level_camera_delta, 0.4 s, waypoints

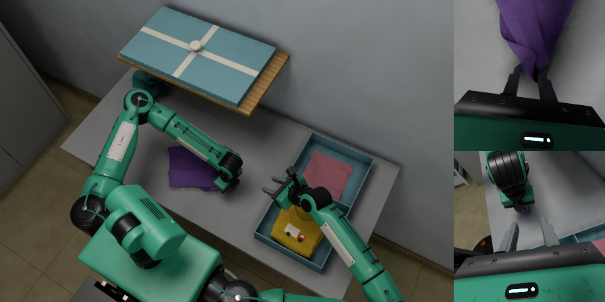R 49 1220 574, -60 59 55, 68 1 73, 40. L -112 1420 665, -13 99 7, 65 3 76, 32. Base. Camera 1452, -7 86 50, 100 8 0

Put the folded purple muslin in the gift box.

R500500500500500500500 L504464496498516497513 B500500500
